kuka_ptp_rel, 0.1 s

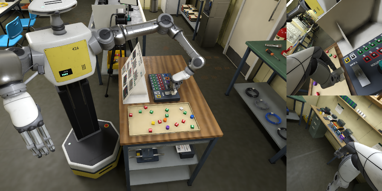R joints 79 66 -37 102 -107 98 -133, 605 -222 423, 0 0 -100, 100 0 0, 104, tips 9 -10 133, 25 112 135, 7 113 135, -11 113 131. L joints 60 94 -91 78 -38 84 47, 445 533 141, 0 -2 -100, 39 92 -2, 5, tips 16 -35 134, 17 -64 136, 7 -49 68, -11 -47 60. Torso joints 789. Base. Camera 1033 -152 899, -59 43 -69, 57 82 3

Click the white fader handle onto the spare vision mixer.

L: PTP_REL {A1 -1.06, A2 1.09, A3 -0.16, A4 0.22, A5 -0.29, A6 0.77, A7 -2.57}
L: GRIP(0.0)
